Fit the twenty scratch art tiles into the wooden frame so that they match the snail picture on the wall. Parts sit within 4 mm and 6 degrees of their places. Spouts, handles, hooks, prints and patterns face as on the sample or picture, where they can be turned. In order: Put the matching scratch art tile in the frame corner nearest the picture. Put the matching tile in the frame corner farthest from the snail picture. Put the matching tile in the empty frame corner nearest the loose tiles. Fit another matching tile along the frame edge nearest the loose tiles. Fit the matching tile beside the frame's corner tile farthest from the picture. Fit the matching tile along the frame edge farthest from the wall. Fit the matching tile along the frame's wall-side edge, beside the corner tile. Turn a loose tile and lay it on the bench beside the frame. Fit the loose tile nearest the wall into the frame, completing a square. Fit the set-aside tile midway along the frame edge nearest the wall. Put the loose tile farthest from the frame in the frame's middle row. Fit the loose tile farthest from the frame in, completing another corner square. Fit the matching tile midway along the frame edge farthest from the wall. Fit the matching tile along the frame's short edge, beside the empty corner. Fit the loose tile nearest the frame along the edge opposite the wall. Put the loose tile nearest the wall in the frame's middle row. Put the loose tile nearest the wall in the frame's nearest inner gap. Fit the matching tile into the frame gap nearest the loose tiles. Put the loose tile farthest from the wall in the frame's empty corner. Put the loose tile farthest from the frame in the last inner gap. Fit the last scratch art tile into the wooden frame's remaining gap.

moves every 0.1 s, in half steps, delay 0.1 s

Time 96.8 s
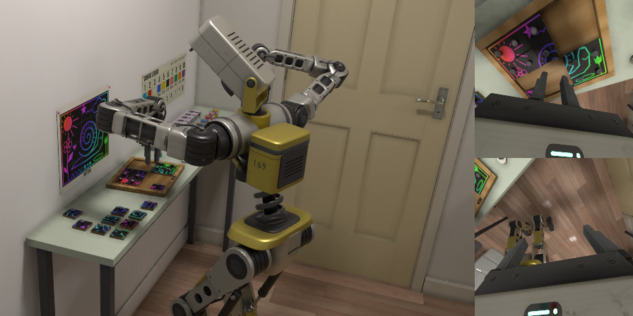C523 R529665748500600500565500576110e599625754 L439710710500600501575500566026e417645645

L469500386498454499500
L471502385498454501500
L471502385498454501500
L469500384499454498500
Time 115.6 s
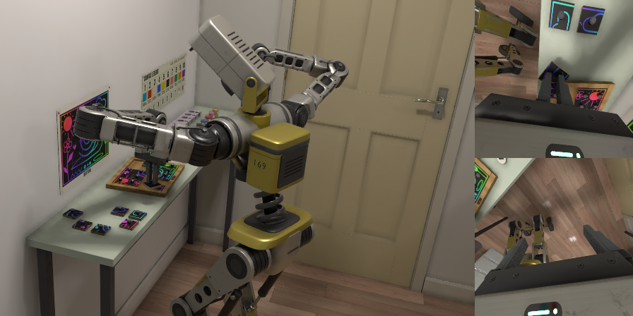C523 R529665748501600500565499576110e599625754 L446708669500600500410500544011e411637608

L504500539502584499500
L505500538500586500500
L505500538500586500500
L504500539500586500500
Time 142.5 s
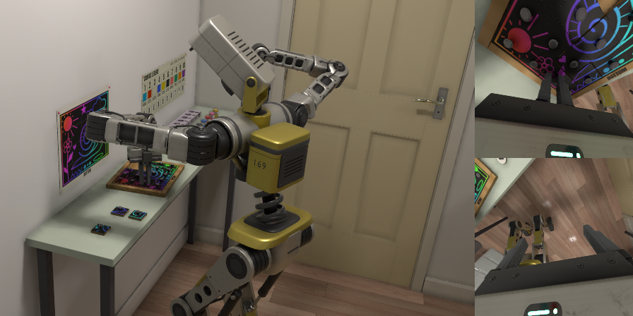C523 R529665748501600500565500576110e599625754 L436721692505599487593500537011e412648632

hold
hold
L500496500
L500480500
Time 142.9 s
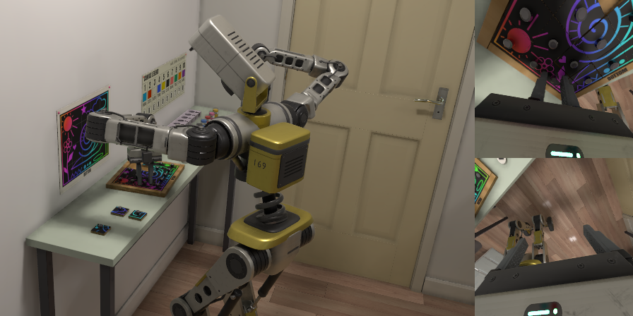C523 R529665748501600500565500576110e599625754 L437721692505599487593500537026e412648632

L499464496498498501500
L500458479498490499500
L502460458495478497500
L502470432492464494500
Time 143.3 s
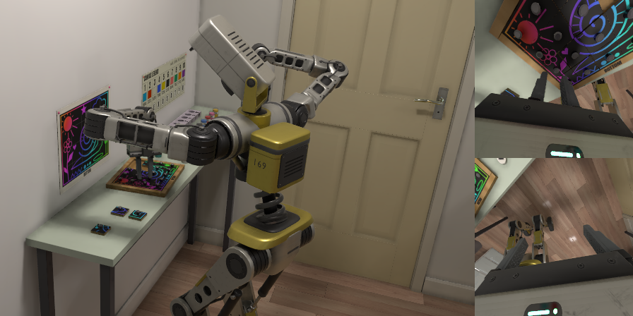C523 R529665748501600500565500576110e599625754 L436714689506599486591500542026e412645630

L502482411489454493500e492486419
L502492391486442490500
L505498379486434488500
L503502382490438486500
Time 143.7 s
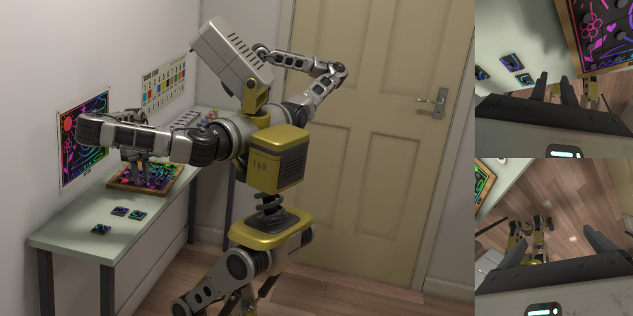C523 R529665748500600500565500576110e599626754 L437710668518597483568500573026e410643612

L504506396491446486500
L502516418492456488500
L502524439495468491500
L500530460496480495500
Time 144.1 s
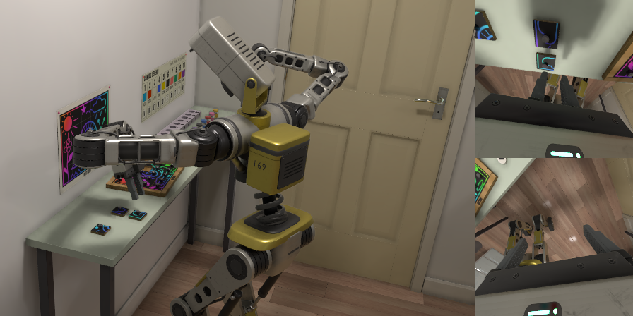C523 R529665748500600500565500576110e599625754 L438712647533594488536500593026e415647585

L501532477497488497500
L499524490
L499516496500498500500
L500508500
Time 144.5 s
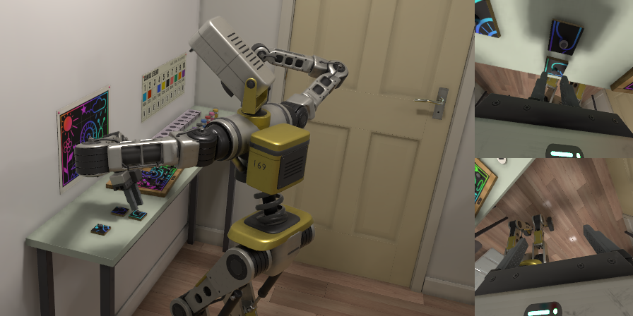C523 R529665748500600500565500576110e599625754 L438718643536593489528500596026e418650578

hold
hold
L500514500e497496505
L500526500
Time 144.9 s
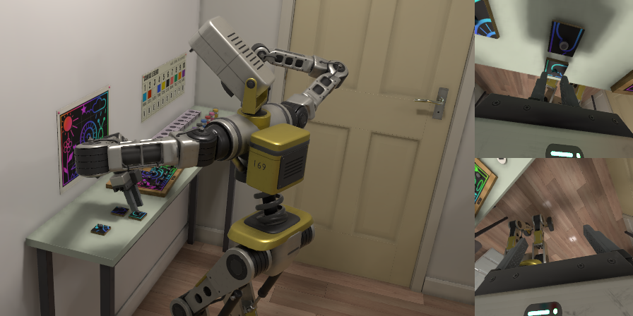C523 R529665748501600500565499576110e599625754 L438719643536593490528500596026e418650578

L500520500
L500510500500500500474
hold
hold
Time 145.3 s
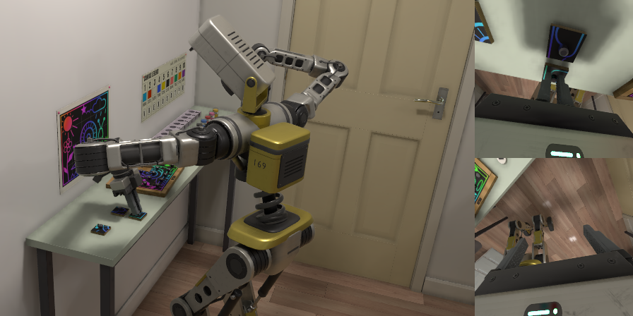C523 R529665748501600500565500576110e599625754 L438723643536593489528500596011e417650580

hold
L500496500
L500480500
L498462501
L499448504500496500500
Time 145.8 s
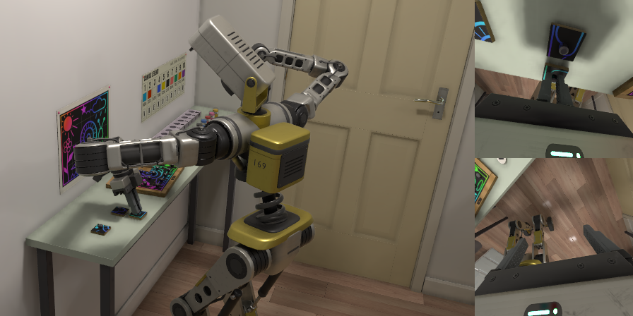C523 R529665748501600500565500576110e599625754 L438721643536593489528500596011e418650579

L500444508500492500500
L498454521500480500500
L495468537500464500500
L490482555500448500500
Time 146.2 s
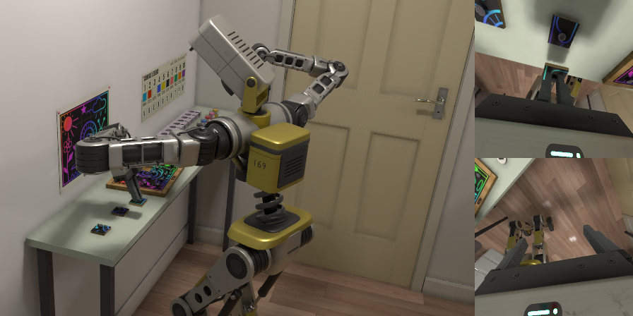C523 R529665748500600500565499576110e599625754 L438710645536593492521500598011e418647578

L490494568500434500500
L489498581500422500500e488488529
L487500588502416499500
L484500591502412499500
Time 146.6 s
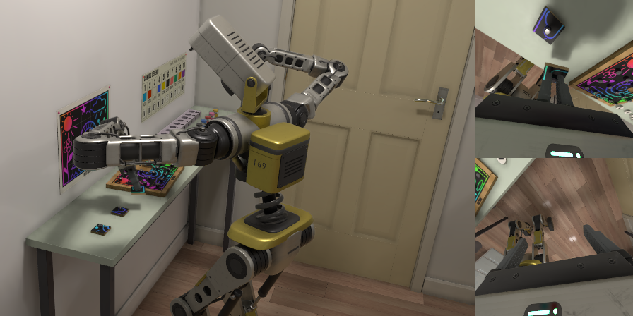C523 R529665748501600500565499576110e599625754 L435708659536593509473501596011e416646583

L485500593500410500500
L485500593501410502500
L486500592501410502500
L486500592502410501500e486480576
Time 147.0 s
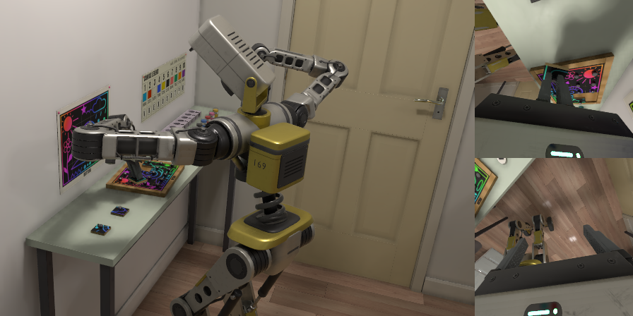C523 R529665748501600500565499576110e599625754 L432708682519593531415500552011e412644596

L485500593502410501500e488478591
L485498593500410500500e494480602
L486500592500410500500e501486613
L486500590501410502500e512492620
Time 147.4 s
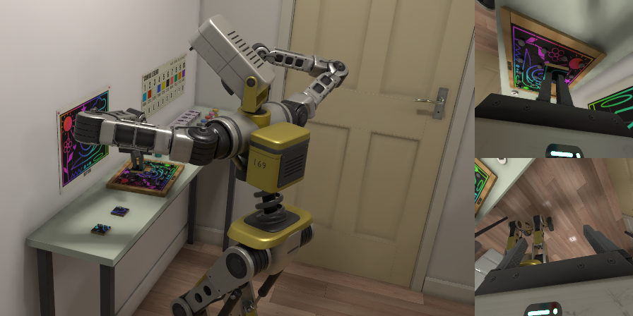C523 R529665748501600500565499576110e599625754 L429708700499593537400500496011e410640612

L486498590502410501500e523494623
L486500590502410499500e537496627
L486500590500410500500e549502627
L487502581501418502500e557512616
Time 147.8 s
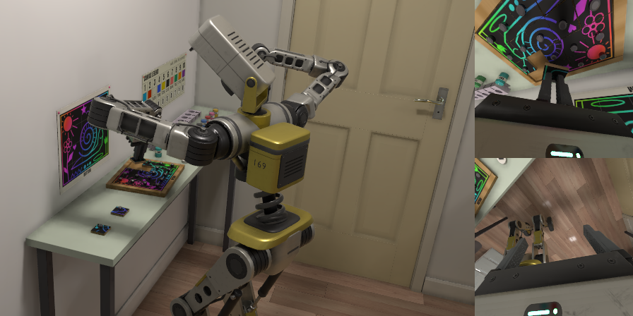C523 R529665748501600500565499576110e599625754 L426708720476593528425500434010e415638639

L490506570501430502500
L492516555502444499500
L492524542502458499500
L494532527500472500500
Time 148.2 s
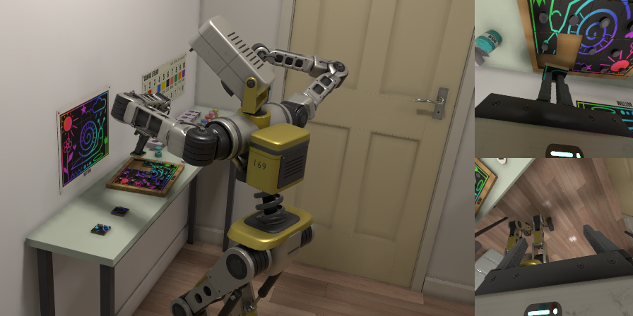C523 R529665748501600500565499576110e599625754 L424709735464593511469500405010e427642661

L498532515500484500500
L500526506
L499518502
hold
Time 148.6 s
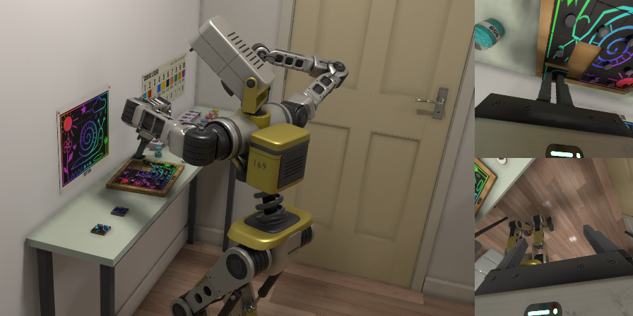C523 R529665748501600500565499576110e599625754 L423716740463593506483500401010e433648667

hold
hold
L499510498
L500518500
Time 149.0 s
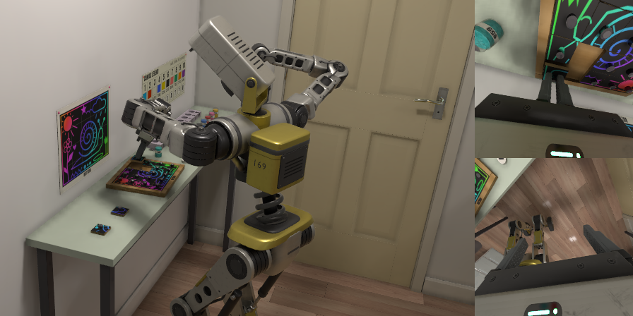C523 R529665748501600500565500576110e599625754 L423717740463593506483500401010e433648667

L501518502
L501510504
L499506502
L501504502500498500515
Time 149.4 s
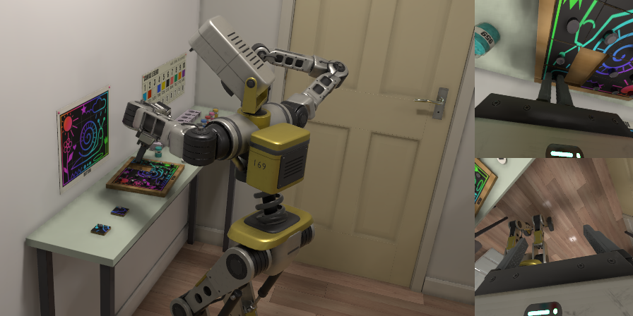C523 R529665748500600500565500576110e599625754 L423720740463593506483500401010e433650668

hold
L500502500500500500500
hold
L500498500
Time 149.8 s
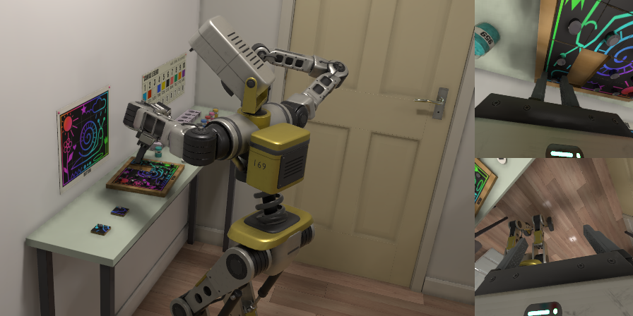C523 R529665748501600500565500576110e599625754 L423721740463593506484500401025e434651668

L501482498
L500464494500504500500
L497456478499512498500
L496460459499522496500
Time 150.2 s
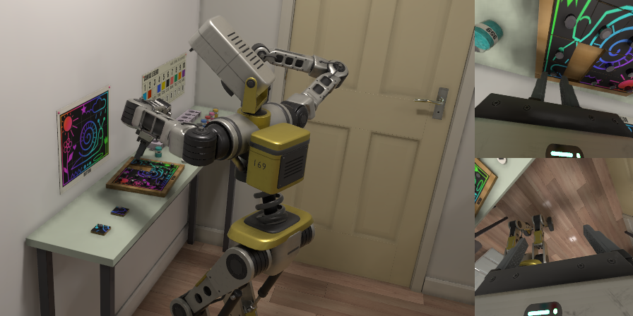C523 R529665748500600500565500576110e599625754 L423716739463593507481500402025e432648667

L493472435498534494500
L494484412498546492500
L493492387495558491500
L490498371493566490500
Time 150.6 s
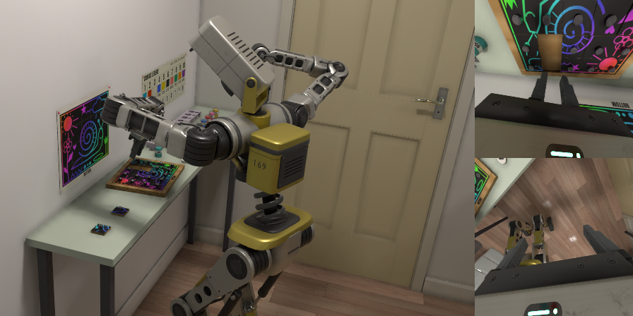C523 R529665748500600500565500576110e599625754 L422710723471594515454500411025e420642651

L491502367491568490500
L491502367489570491500e474496355
L490502365489570493500e491498356
L490502365488570493500
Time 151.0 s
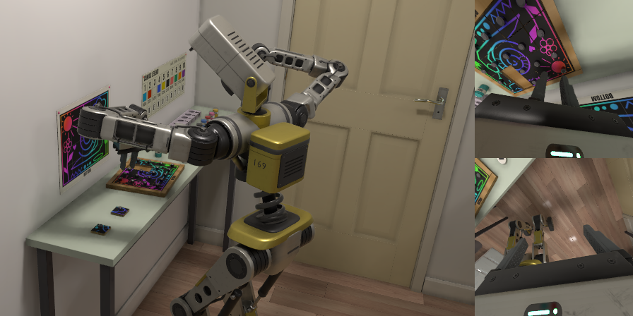C523 R529665748500600500565500576110e599625754 L420710694487597520416500446025e410640619

L492502364486570496500
L490502365486570496500
L490502365487570498500
L490502365485570500500
